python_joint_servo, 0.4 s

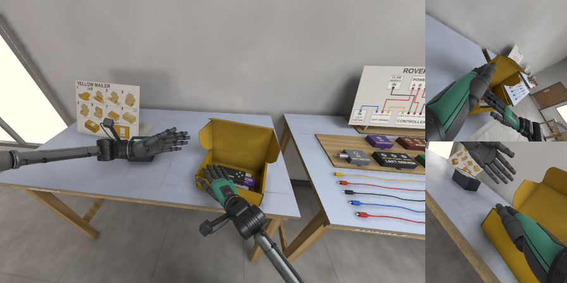R joints 5 13 -41 112 -4 -44 22, 436 62 824, 31 28 -91, 82 41 40, 29, tips 56 104 74, 27 142 98, 4 153 102, -17 144 98, -40 123 85. L joints 92 65 -121 85 17 56 147, 479 194 987, -34 -94 -7, -93 33 12, 30, tips 55 -104 75, 27 -145 95, 5 -153 102, -17 -145 97, -40 -123 85. Torso joints 280. Base. Head 8 35. Camera 125 12 1344, 76 11 -64, 14 -99 -1
right.servo_j([0.091, 0.232, -0.708, 1.955, -0.067, -0.761, 0.391])
right.gripper.move(0.029)
right.move_thumb(0.056, 0.104, 0.074)
right.move_index(0.027, 0.142, 0.098)
right.move_middle(0.004, 0.153, 0.102)
right.move_ring(-0.017, 0.144, 0.098)
right.move_little(-0.040, 0.123, 0.085)
left.servo_j([1.612, 1.143, -2.111, 1.486, 0.294, 0.974, 2.573])
left.gripper.move(0.030)
left.move_thumb(0.055, -0.104, 0.075)
left.move_index(0.027, -0.145, 0.095)
left.move_middle(0.005, -0.153, 0.102)
left.move_ring(-0.017, -0.145, 0.097)
left.move_little(-0.040, -0.123, 0.085)
torso.move(0.280)
base.move(0.000, 0.000, 0.000)
head.move(0.141, 0.612)

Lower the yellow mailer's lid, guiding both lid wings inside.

right.servo_j([0.087, 0.230, -0.710, 1.959, -0.071, -0.763, 0.391])
right.gripper.move(0.030)
right.move_index(0.027, 0.144, 0.097)
right.move_middle(0.004, 0.152, 0.103)
right.move_ring(-0.018, 0.144, 0.098)
left.servo_j([1.611, 1.142, -2.111, 1.485, 0.294, 0.974, 2.572])
left.gripper.move(0.031)
left.move_thumb(0.055, -0.103, 0.075)
left.move_index(0.026, -0.145, 0.095)
left.move_ring(-0.018, -0.145, 0.098)
left.move_little(-0.040, -0.123, 0.086)
